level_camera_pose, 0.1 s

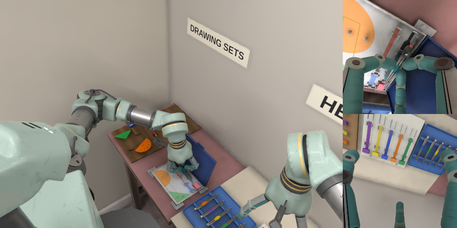R 241 610 302, 0 100 0, -41 0 91, 142, tips 0 -82 147, 71 41 147, -71 41 147. L 32 812 598, 14 99 4, -5 -3 100, 12, tips 0 14 132, 13 -8 132, -12 -5 131. Base. Camera 1505, -1 67 74, 100 2 0
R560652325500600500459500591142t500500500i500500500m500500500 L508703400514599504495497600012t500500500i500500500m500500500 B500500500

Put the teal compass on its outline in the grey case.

R560653325 L508705400515599502495498600000t500498499i496503498m503500499
